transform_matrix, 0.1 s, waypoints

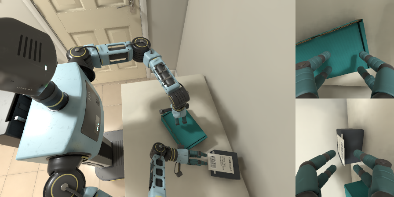R 552 -201 883, 93 -26 -26, -25 7 -97, 36, tips 18 -26 131, 19 26 131, -19 27 131, -19 -27 131. L 486 26 917, 12 1 -99, -4 100 0, 57, tips 19 37 131, 19 -36 131, -19 -36 131, -19 36 131. Base. Camera 324 -246 1659, 2 48 -88, 99 -13 -6
right matrix: -0.264 -0.250 0.931 0.552 -0.964 0.068 -0.255 -0.201 0.000 -0.966 -0.260 0.883; gripper: 0.036; thumb: 0.018 -0.026 0.131; index: 0.019 0.026 0.131; middle: -0.019 0.027 0.131; ring: -0.019 -0.027 0.131
left matrix: -0.992 -0.040 0.122 0.486 -0.039 0.999 0.008 0.026 -0.122 0.003 -0.993 0.917; gripper: 0.057; thumb: 0.019 0.037 0.131; index: 0.019 -0.036 0.131; middle: -0.019 -0.036 0.131; ring: -0.019 0.036 0.131
base: 0.000 0.000 0.000

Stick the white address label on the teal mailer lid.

right matrix: -0.264 -0.251 0.931 0.552 -0.965 0.069 -0.255 -0.201 0.000 -0.965 -0.261 0.883; gripper: 0.035; middle: -0.019 0.026 0.131
left matrix: -0.992 -0.040 0.122 0.489 -0.039 0.999 0.008 0.026 -0.122 0.003 -0.993 0.929; thumb: 0.018 0.037 0.131; index: 0.019 -0.037 0.131; middle: -0.019 -0.037 0.131
